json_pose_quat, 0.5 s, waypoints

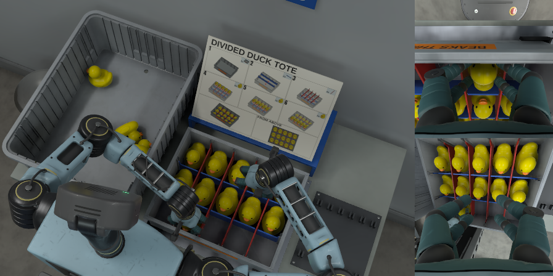R 401 -219 252, 10 24 -96, 5 -97 -24, 37, tips 19 -27 131, 19 26 131, -19 26 131, -19 -26 131. L 271 -67 66, 1 -1 -100, 1 100 -1, 35, tips 19 25 130, 19 -25 131, -19 -26 131, -19 26 131. Base. Camera -112 -323 1699, 37 18 -91, 40 -92 -1
{"right": {"position": [0.401, -0.219, 0.252], "rotation": [0.122, -0.991, -0.018, -0.051], "gripper": 0.037, "thumb": [0.019, -0.027, 0.131], "index": [0.019, 0.026, 0.131], "middle": [-0.019, 0.026, 0.131], "ring": [-0.019, -0.026, 0.131]}, "left": {"position": [0.271, -0.067, 0.066], "rotation": [0.006, 0.004, 1.000, -0.004], "gripper": 0.035, "thumb": [0.019, 0.025, 0.130], "index": [0.019, -0.025, 0.131], "middle": [-0.019, -0.026, 0.131], "ring": [-0.019, 0.026, 0.131]}, "base": [0.000, 0.000, 0.000]}

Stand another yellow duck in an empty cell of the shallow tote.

{"right": {"thumb": [0.019, -0.026, 0.131], "index": [0.019, 0.027, 0.131]}, "left": {"position": [0.304, -0.050, 0.165], "rotation": [-0.055, -0.257, 0.965, 0.012], "gripper": 0.041, "thumb": [0.019, 0.028, 0.131], "index": [0.019, -0.029, 0.131], "middle": [-0.019, -0.028, 0.131], "ring": [-0.019, 0.028, 0.131]}}
